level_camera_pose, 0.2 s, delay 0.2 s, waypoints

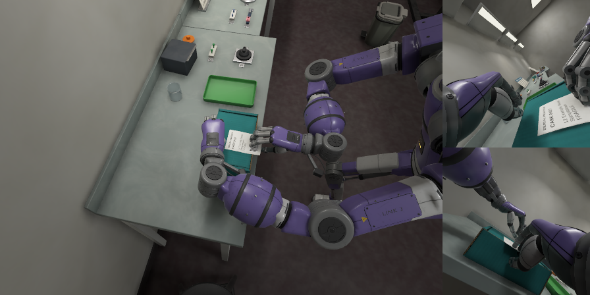R 111 701 395, -70 69 17, -67 -72 17, 23, tips 15 31 124, 21 69 126, 4 70 126, -12 68 122. L -19 659 440, -2 74 67, 1 67 -74, 6, tips 14 -35 125, 21 -55 126, 4 -56 126, -13 -56 122. Base. Camera 765, -1 87 49, 100 1 0
R528675349430569517433428517023t500500500i500500500m500500500r500500500 L495665360498574567501567426006t500500500i500500500m500500500r500500500 B500500500

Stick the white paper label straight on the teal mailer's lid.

R526672350431571517431429517026t500495501i500498500m500497500r500499500 L509664344499574567502567426000t501489498i500507499m500506499r500505500
